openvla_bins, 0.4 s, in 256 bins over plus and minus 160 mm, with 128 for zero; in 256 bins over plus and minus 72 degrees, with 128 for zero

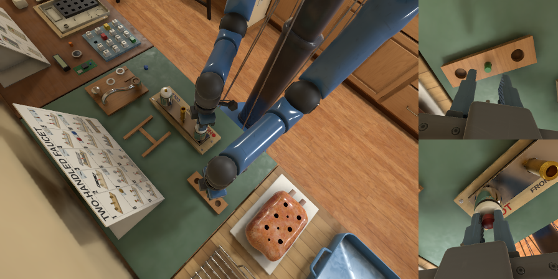R -28 -53 797, -13 41 90, -24 -90 37, 18. L 2 167 750, -13 40 91, -24 -90 36, 34. Base. Camera 1702, 13 -40 -91

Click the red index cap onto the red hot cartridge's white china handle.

129 126 123 128 128 128 25 128 128 128 128 128 128 93 128 128 128
